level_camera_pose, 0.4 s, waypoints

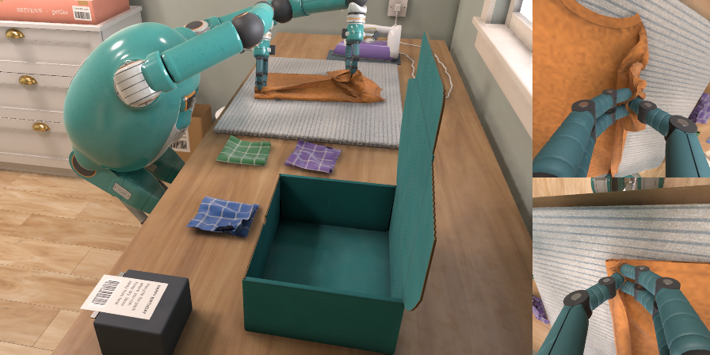R -23 563 1502, -5 94 -34, 10 34 93, 0, tips 0 -4 146, 12 7 147, -12 5 146. L 283 514 1502, -4 95 -32, 1 -32 -95, 0, tips 0 17 143, 12 5 144, -12 4 143. Base. Camera 1382, 0 53 85, 100 0 0
R494641625495594466510534593000t500500500i500500500m500500500 L571628625496595468501468405000t500500500i500500500m500500500 B500500500

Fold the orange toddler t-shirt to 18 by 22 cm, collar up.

R494640625496595470510530595000t500532478i500474485m500476487 L570626616496596473505473404000t500476488i500518488m500516489
